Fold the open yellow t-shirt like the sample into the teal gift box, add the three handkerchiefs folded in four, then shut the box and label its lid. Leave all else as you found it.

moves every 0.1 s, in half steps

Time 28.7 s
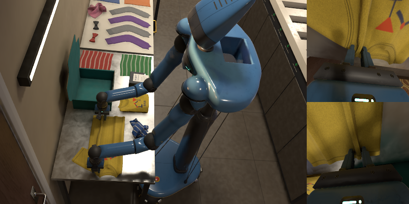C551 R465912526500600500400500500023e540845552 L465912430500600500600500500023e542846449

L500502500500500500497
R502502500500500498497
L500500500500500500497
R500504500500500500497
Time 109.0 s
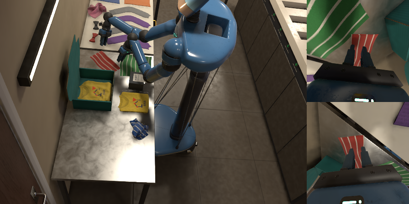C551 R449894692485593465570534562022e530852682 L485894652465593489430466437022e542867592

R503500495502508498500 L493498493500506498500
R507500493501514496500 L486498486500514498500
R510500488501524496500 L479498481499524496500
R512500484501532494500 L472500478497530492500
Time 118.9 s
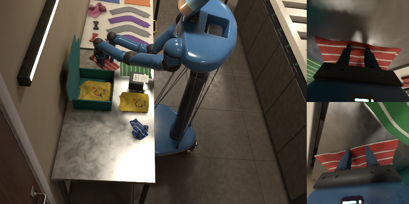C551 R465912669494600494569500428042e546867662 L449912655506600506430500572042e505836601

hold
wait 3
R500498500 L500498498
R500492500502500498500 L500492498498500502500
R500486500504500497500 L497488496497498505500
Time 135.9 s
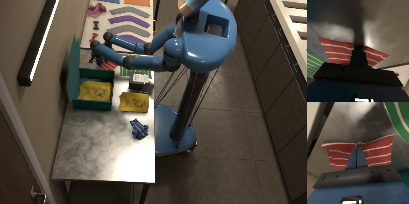C551 R459910668495600498579503439006e540864661 L447909653510598518420497560002e504841596

R500470500500500512500 L502474500502500512500
R500464500500500512500 L502468500502500512500
R502460500500500512500 L502462500502498512500
R500458500500500514500 L502460500502498510500
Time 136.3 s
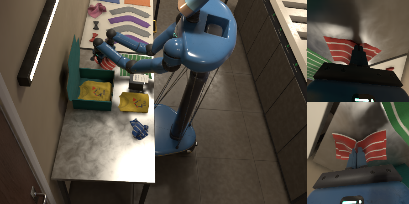C551 R459901668486599498579511439006e543866661 L447901653501598519421489560002e510848593

R500460500502500514500 L502462500502500510500
R502462500504498512500 L500464500504500512500
R500462498506498511500 L500462498508500513500
R500460498508500513500 L499462496510500513500
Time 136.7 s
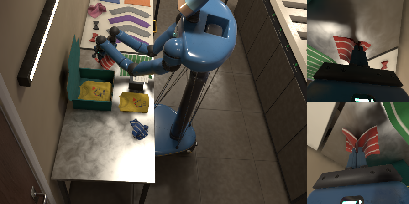C551 R459893668476597502578520440006e546868660 L447893653492597523422479559002e513852591

R501458496510500513500 L499460494510500513500
R501458492510500513500 L499458494510500513500
R499456492510500513500 L501458492508500513500
R501458492510500511500 L501458492508500511500
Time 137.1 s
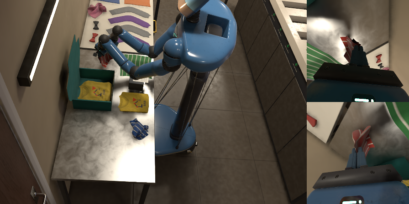C551 R459883666467594509575532442006e548869658 L447884651482594530425468557002e517857588

R501466494507500509500 L501466492507500509500
R499474496505500507500 L499474494505500507500
R500486498 L500486498503500504500
hold
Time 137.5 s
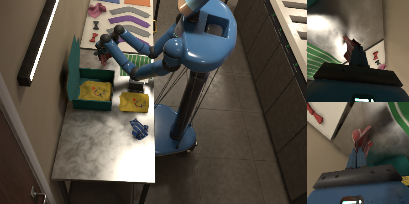C551 R460879666463592512574537443006e548869657 L447879650479592533426463556002e518858587

R500498500
hold
hold
hold
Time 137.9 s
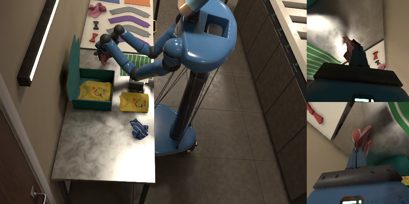C551 R459879666463592512574537443006e548869657 L447879650479592533426463556002e518858587

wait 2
L500498500
R500490500e502492500 L500490500e500490500
R500474500e502476500 L500476500e500476500
R502460500e500462500 L500460500e500462500
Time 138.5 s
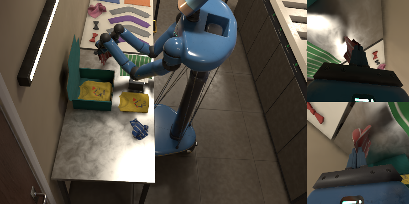C551 R459876666463592512574537443006e548866657 L447877650479592533426463556002e518856587

R502450500e498458500 L502450498e498456500
R502448500e496456499 L502448498e498456502
R500456500e500458500 L500456500e500458500
R500456500e500458500 L500456500e500458500
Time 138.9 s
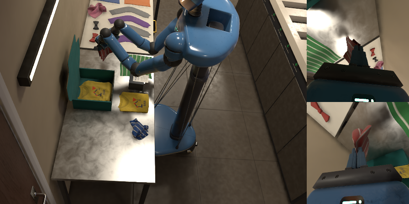C551 R459866666463592512574537443006e547857657 L447866650479592533426463556002e517846587

R500456500e500460500 L500458500e500458500
R502460500e502460500 L500462500e500460500
R502462500e504460499 L500462500e502460500
R500466500e506462499 L500466500e504462497
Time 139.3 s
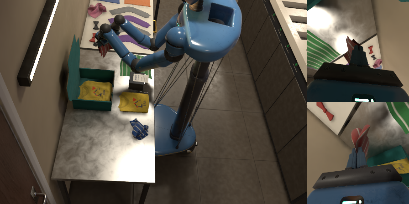C551 R459857666463592512574537443006e547848657 L447857650479592533426463556002e517837587

R500478500e506472499 L500478500e504472497
hold
hold
hold
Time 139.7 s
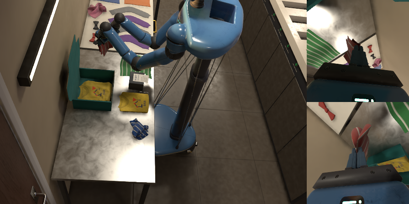C551 R460854666463592512574537443006e548844657 L447854650479592533426463556002e518833587

hold
hold
hold
hold
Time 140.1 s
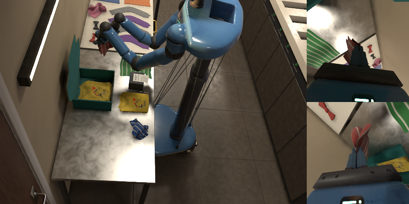C551 R459854666463592512574537443006e548844657 L447854650479592533426463556002e518833587

hold
hold
hold
hold
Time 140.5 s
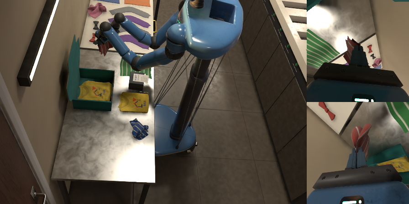C551 R459854666463592512574537443006e548844657 L447854650479592533426463556002e518833587

hold
hold
hold
hold
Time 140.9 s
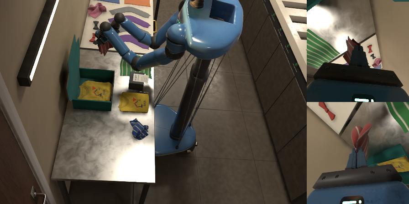C551 R459854666463592512574537443006e548844657 L447854650479592533426463556002e518833587

hold
hold
hold
hold
hold
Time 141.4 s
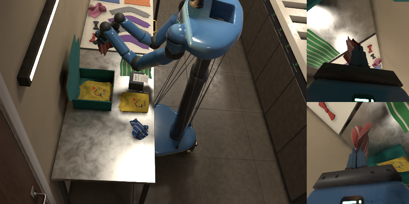C551 R459854666463592512574537443006e548844657 L447854650479592533426463556002e518833587

hold
hold
hold
hold
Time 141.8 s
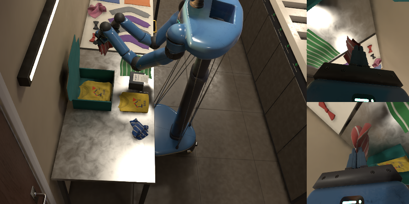C551 R459854666463592512574537443006e548844657 L447854650479592533426463556002e518833587

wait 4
R500500500 L502502500502502498500
L504506499505502495500
R502502500 L504510499509504493500
R502504500 L504510499512506488500
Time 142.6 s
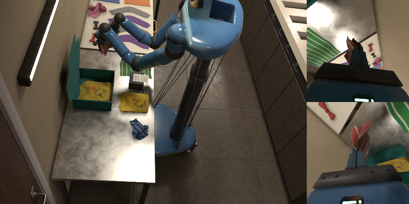C551 R459854666463592512574537443006e548844657 L448855650483591537426463556002e517834586

R500504500500500498500 L506510499512508488500
R500504500 L506512501512508488500
R500502500498500498500 L505512503512506488500
R500502500 L505510503512506488500
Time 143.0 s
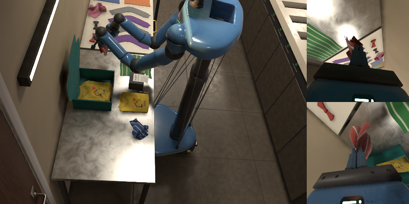C551 R459855666464593511574535443006e548844657 L449858651493588546425465557002e516834583

R500502500498500498500 L507512503512506488500
R502504498 L506512501512506488500
R502504498500500498500 L505512503512506488500
R500502500500500498500 L505512503512506488500
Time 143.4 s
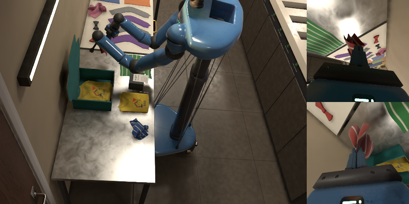C551 R460856665465593510575534443006e548844657 L450861652504584554425467557002e514834581

R500502500498500498500 L505512503512506488500
L505512505512506488500
R500502500 L505512507510506488500
R500502500500500498500 L505512505511506490500
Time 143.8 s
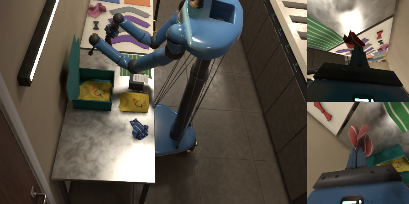C551 R459857665466594509575533442006e547844657 L451864653514578561425468558002e512833580

R500502500 L503510504511504492500
R502500500498500498500 L503506504507502493500
R502500500 L502502502503502495500
hold
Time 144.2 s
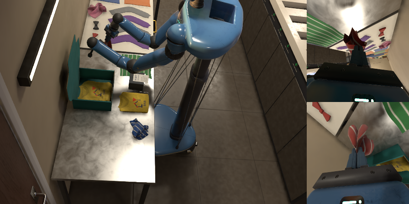C551 R459858665468594508575531442006e547843658 L452865654520573565424469558002e511832579

hold
hold
R500498500
hold
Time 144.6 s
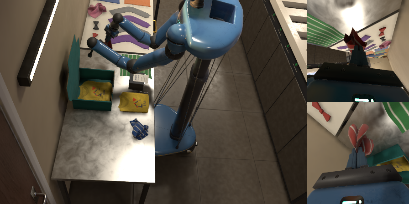C551 R459858665468594508575531442006e547843658 L452865654520573565424469558002e511832579

hold
L502500498
hold
hold
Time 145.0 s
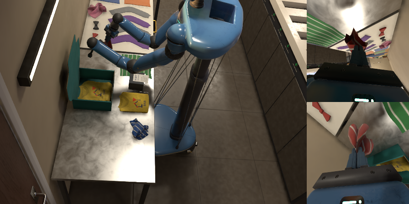C551 R459858665468594508575531442006e547843658 L452865653520573565424469558002e511832579

L500500500
hold
hold
hold
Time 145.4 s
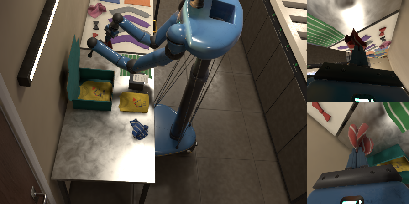C551 R459858665468594508575531442006e547843658 L452865653520573565424469558002e511832579

hold
hold
hold
hold
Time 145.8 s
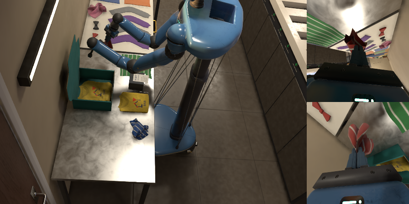C551 R459858665468594508575531442006e547843658 L452865654520573565424469558002e511832579

hold
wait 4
R502498500500500500534
hold
hold
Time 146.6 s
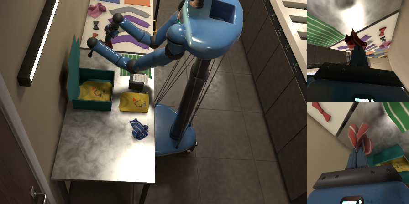C551 R459858665468594508575531442006e547843658 L452865654520573565424469558002e511832579

hold
hold
hold
hold
